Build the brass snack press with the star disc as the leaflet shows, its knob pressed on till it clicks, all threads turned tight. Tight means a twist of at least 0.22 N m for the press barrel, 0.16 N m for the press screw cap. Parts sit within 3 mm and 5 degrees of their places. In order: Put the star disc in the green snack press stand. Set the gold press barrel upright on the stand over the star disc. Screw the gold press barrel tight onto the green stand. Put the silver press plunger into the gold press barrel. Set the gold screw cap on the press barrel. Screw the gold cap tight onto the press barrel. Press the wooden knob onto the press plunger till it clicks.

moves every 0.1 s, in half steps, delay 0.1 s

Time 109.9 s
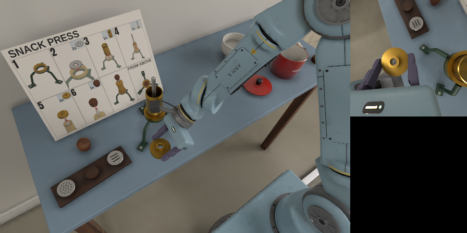C555 R495647331432568473462500593058e567540327

R503402549500514500500
R504404548500514500500
R504406548499514502500
R504410545499512502500
R503428537500510500500
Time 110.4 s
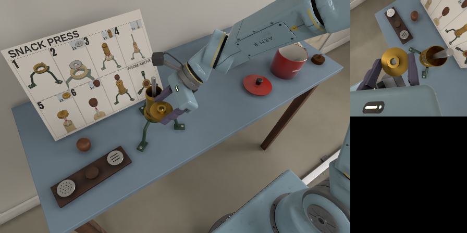C555 R497620345429568482474500597058e577531311

R501452524500506500500
R500474513500504500500
hold
hold
hold
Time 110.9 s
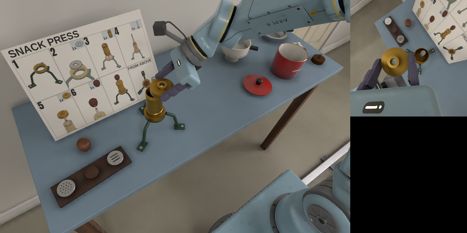C555 R497609351429569486480500598058e579529307

hold
R492502519
R482504543
R478508554
R479508553
R482512543
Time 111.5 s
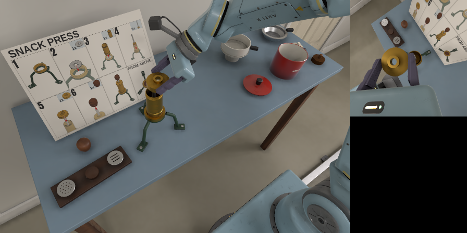C555 R494610358429569485480500598058e576532313

R488518529499500502500
R496522515
R498522506
R500524500
R500528500
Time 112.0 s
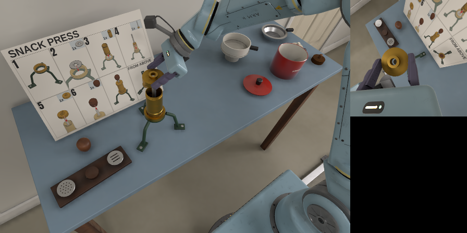C555 R491615365428568485479500598058e573535321

R502538501
R501542498
R500534500
R500520500
R501514498
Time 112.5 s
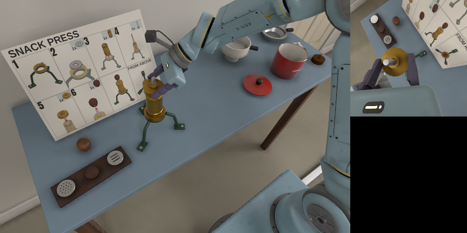C555 R491625365428568485480500598058e571538326

R501512498
R500506500
hold
hold
R500500500
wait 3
R500502500500500500514
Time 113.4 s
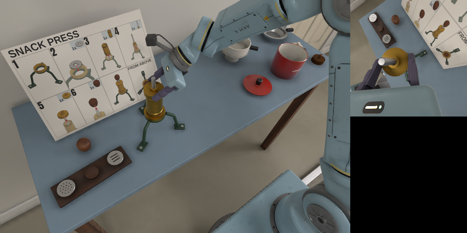C555 R491627365428568485480500598058e571539327

hold
R498504499
R498502499
R499500502500496494500
R497498503503486484500
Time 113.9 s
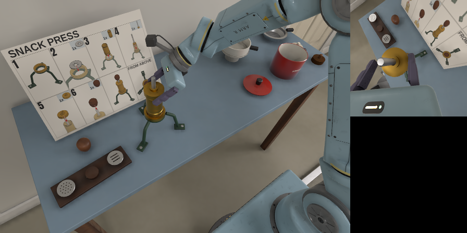C555 R491627365429568485479500598072e570539327

R495498506506474477500
R493498505512462471500e451514496
R490498502516448466500e442520498
R485498493520436467500
R483500489522424471500
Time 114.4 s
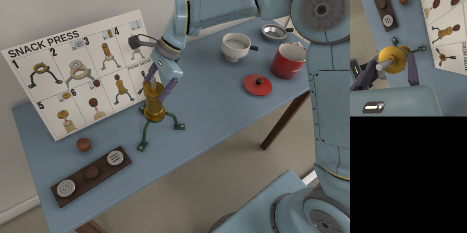C555 R489626366456585472446500584072e561542326

R481500479525412477500
R481500473528402482500
R487500468529398488500
R496498468528396495500
R501500467526396501500
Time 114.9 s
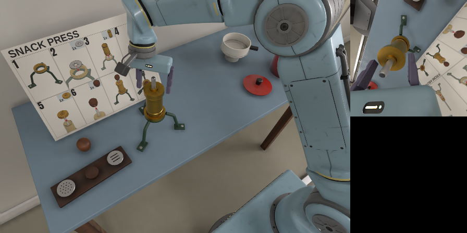C555 R485626358499598478400500502072e548548325

R507500467523394504500
R510500469519394505500
R518498473515394510500
R526498478511394512500
R530500483508394509500
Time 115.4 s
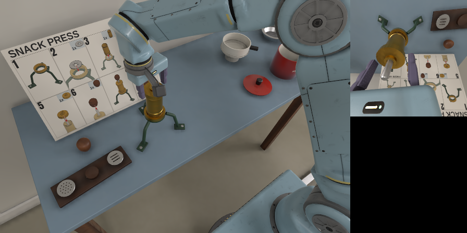C555 R488626351504600496438500422072e552543320

R530502489503396505500
R531502497500398503500
R533504501500396500500
R532504509500396500500
R528504513500398500500e534502528
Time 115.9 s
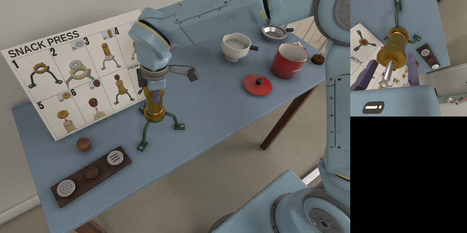C555 R497627350501600500532500405072e563538321

R526504519500402500500
R520504522498402499500
R515504526498402499500
R510506529500402500500
R506504531500402500500
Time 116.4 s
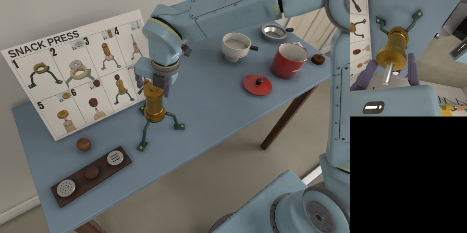C555 R502628356501600500595499470072e570540329

R501502527500414500500
R499502520500438500500e511520533
R498502512500462500500e508516525
Re504508511
hold
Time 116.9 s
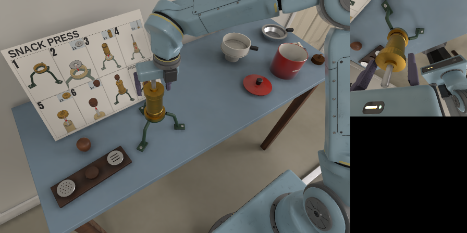C555 R502628361500600500596500529072e574545337

hold
R497498497
R491496495500500500478
R493496496
hold
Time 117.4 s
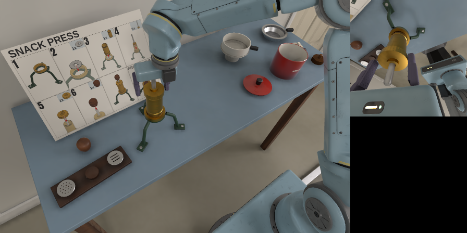C555 R501628360500600500596500529062e573545337

hold
hold
hold
R501500498500506500500
R502500494500530500500
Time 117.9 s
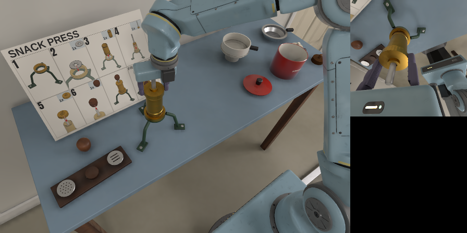C555 R501628360500600500596500528058e573545337

R503500487500558500500
R501500480500582500500
R497500476500596500500
R492500478500600500500
R487500478500602500500
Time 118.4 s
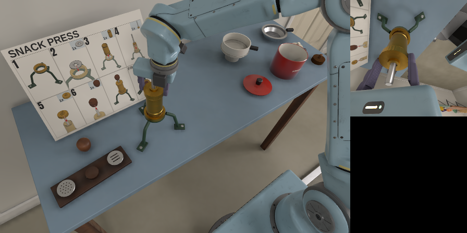C555 R501628355501600500589499454058e569541329

R484500481500602500500
R479500485500602500500
R478500489502604501500
R474500494502606501500
R474500499502606501500
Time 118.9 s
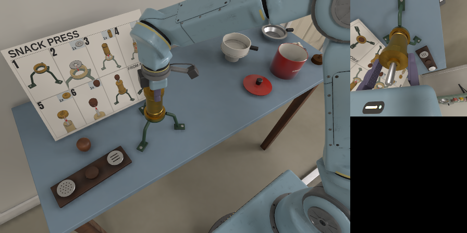C555 R496628351501600499521499402058e564540324

R473500504502606501500
R477500509502606501500
R477498515500608500500
R480498520500610500500
R485500524500614500500
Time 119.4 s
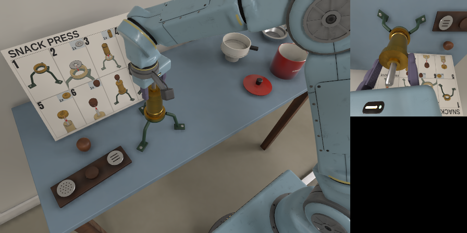C555 R488628354501600499421500438058e554542319

R490498528502616501500e478508498
R496500530500616500500
R501500530500616500500
R508500528500616500500
R515500526500616500500
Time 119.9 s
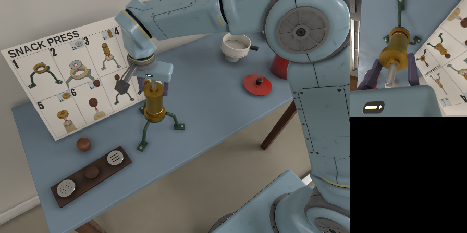C555 R488628361500600499410501543058e548544317

R520500522500616500500
R524500518500618500500
R527500512500616500500
R530500504500616500500
R528500500500606500500
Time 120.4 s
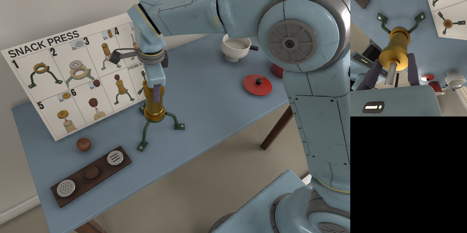C555 R493628366500600500488500599058e546543314

R521500497498584499511
R514500496498554499500
R505500497500522500500
hold
R500500500
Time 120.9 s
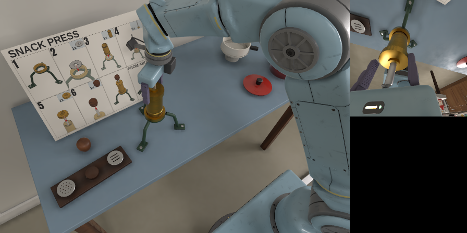C555 R497628365500600500541500591069e545542309

R496500505498480499500
R490500512500452500500
R481500513500422500500
R472500505501400498500
R465500494501386498500
